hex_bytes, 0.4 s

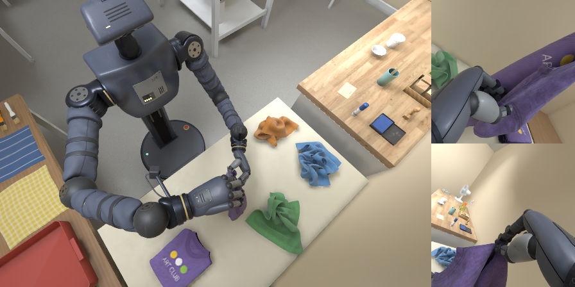R 63 536 109, 66 71 26, 66 -70 25, 0, tips 15 39 125, 21 50 126, 7 50 126, -12 47 122, -28 49 109. L 71 792 165, -63 9 -77, -78 -1 63, 8, tips 15 -33 124, 21 -54 126, 4 -57 125, -12 -56 122, -27 -59 109. Base. Camera 1839, 2 92 38, 100 -2 0

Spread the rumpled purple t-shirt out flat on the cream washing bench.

800800800800800800FFF800800800800800800800800800800800800800800800800800800800800800FFF8007AE80380182D7EC8008508027FF8537F67F7852801800800800
